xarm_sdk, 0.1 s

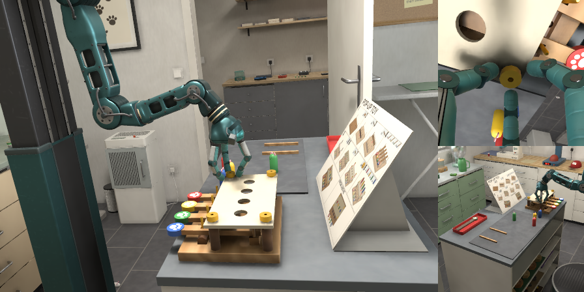R 444 -19 110, 0 1 -100, -98 18 0, 38, tips 0 -26 152, 26 15 154, -22 13 152. Base. Camera 612 -960 466, -19 94 -28, 98 17 -10
arm.set_servo_cartesian([444.2, -18.6, 110.1, 179.9, 0.4, -100.5])
arm.set_gripper_position(216)
arm.move_thumb(0.0, -25.6, 152.4)
arm.move_index(26.2, 15.1, 153.7)
arm.move_middle(-22.1, 12.8, 152.4)
base.move(0.0, 0.0, 0.0)

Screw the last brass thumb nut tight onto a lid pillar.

arm.set_servo_cartesian([450.5, -25.4, 109.5, 180.3, 0.1, -100.5])
arm.set_gripper_position(110)
arm.move_thumb(0.0, -20.5, 152.9)
arm.move_index(22.8, 13.2, 152.6)
arm.move_middle(-16.9, 9.4, 152.5)
base.move(0.1, 0.0, 0.0)
